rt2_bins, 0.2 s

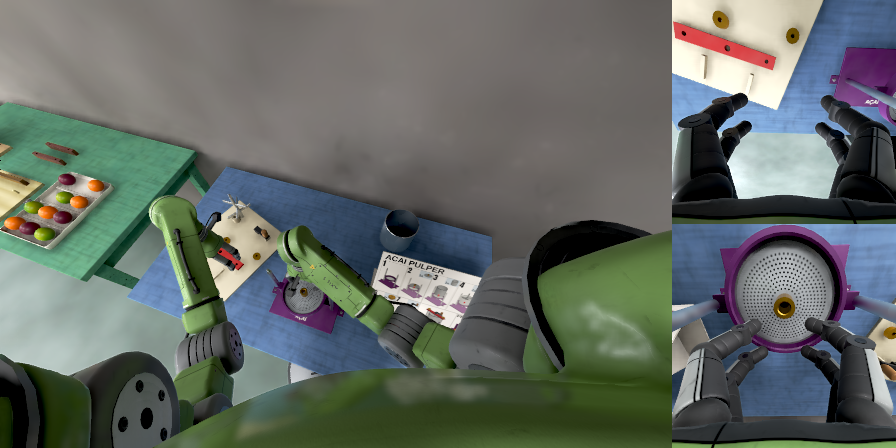R 348 26 152, -2 1 -100, 51 86 0, 48, tips 18 -32 147, 18 31 147, -18 28 146, -18 -28 146. L 455 279 211, 0 0 -100, -50 -87 0, 81, tips 18 48 147, 18 -48 147, -18 -48 147, -18 48 147. Base. Camera 97 -13 907, 50 -11 -86, -21 -98 0

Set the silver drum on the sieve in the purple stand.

0 155 109 128 128 128 125 93 128 118 128 128 137 128 128 138 129 128 119 129 128 128 128 128 128 128 92 128 128 128 128 128 128 128 128 128 128 128 128 128 128 128
